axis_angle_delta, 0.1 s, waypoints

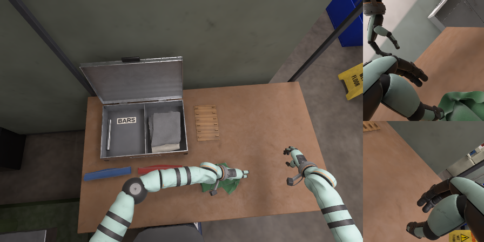R 418 -544 992, 9 -1 -100, 99 -9 9, 28, tips 13 19 104, 18 60 105, 3 59 105. L 369 -341 911, 0 -36 -93, -1 93 -36, 49, tips 13 -9 105, 18 -70 106, 3 -70 105. Base. Camera 298 -72 1891, 34 -3 -94, -9 -100 0

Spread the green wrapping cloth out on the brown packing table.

right position: 0.1 0.0 0.0; gripper: 2.8; thumb: 0.0 0.0 0.0; index: 0.0 0.1 0.0; middle: 0.0 0.0 0.0
left position: 1.4 4.9 3.0; rotation: -0.26 -0.92 -0.28 0.2; gripper: 4.9; thumb: 0.0 0.1 0.0; index: 0.0 0.0 0.0; middle: 0.0 0.0 0.0
base: 0.0 0.1 0.0
